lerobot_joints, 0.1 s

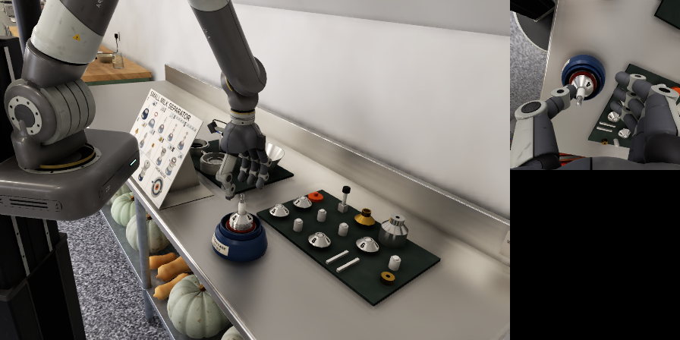R joints 10 24 45 131 -39 38 -13, 402 206 166, 2 3 -100, 50 87 4, 67, tips 0 -45 176, 30 43 178, 0 44 178, -30 43 177. Torso joints 915. Base. Camera 489 -637 620, -6 90 -44, 99 9 6
{"j1.pos": 10.3, "j2.pos": 23.6, "j3.pos": 45.0, "j4.pos": 131.4, "j5.pos": -39.5, "j6.pos": 38.2, "j7.pos": -12.8, "grip.pos": 44, "thumb_x.pos": 0.0, "thumb_y.pos": -45.4, "thumb_z.pos": 175.6, "index_x.pos": 30.3, "index_y.pos": 42.9, "index_z.pos": 177.6, "middle_x.pos": 0.0, "middle_y.pos": 44.4, "middle_z.pos": 177.8, "ring_x.pos": -30.3, "ring_y.pos": 42.8, "ring_z.pos": 177.2, "t1.pos": 915.0, "forward.pos": 0.0, "left.pos": 0.0, "turn_left.pos": 0.0}

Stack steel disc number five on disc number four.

{"j1.pos": 2.7, "j2.pos": 29.0, "j3.pos": 43.7, "j4.pos": 127.3, "j5.pos": -44.3, "j6.pos": 39.7, "j7.pos": -13.4, "grip.pos": 44, "thumb_x.pos": 0.0, "thumb_y.pos": -46.1, "thumb_z.pos": 175.7, "index_x.pos": 30.3, "index_y.pos": 43.3, "index_z.pos": 177.7, "middle_x.pos": 0.0, "middle_y.pos": 43.4, "middle_z.pos": 177.8, "ring_x.pos": -30.3, "ring_y.pos": 43.5, "ring_z.pos": 178.2, "t1.pos": 914.9, "forward.pos": 0.2, "left.pos": 0.0, "turn_left.pos": 0.0}
